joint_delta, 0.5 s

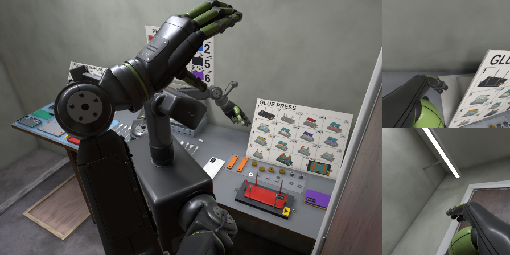R joints 51 140 51 91 -55 73 -140, 56 -197 771, 91 15 -39, 39 4 92, 96, tips 15 -12 123, 21 106 124, 4 106 125, -13 107 122, -28 104 102. L joints 89 65 -95 79 108 -47 69, 593 338 152, 14 -81 -57, -71 -49 51, 89, tips 15 5 124, 24 -98 126, 6 -99 126, -10 -40 66, -22 -39 60. Torso joints 444. Base. Camera -182 -570 920, 38 74 -55, 87 -48 -4

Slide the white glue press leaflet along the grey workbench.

L491488502480503504489501t500501500i500500500m500500500r500500500l500500500 B500500500
